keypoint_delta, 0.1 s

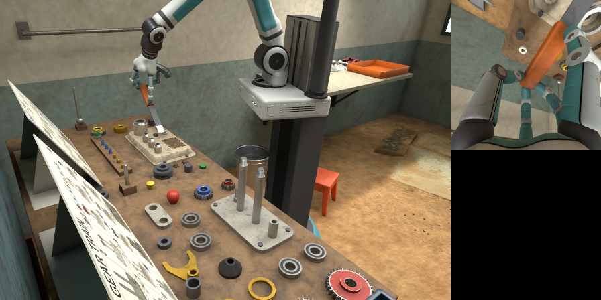R -324 377 1314, -29 90 33, -95 -23 -22, 21, tips 0 -17 144, 90 -30 144, 13 20 145, -8 12 144, -89 -29 145. Base. Camera 572, 2 45 89, 100 -4 0

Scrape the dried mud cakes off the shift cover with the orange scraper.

R475508545501502491527511501t501525482i499500501m474464459r518495490l500500500 B500500500
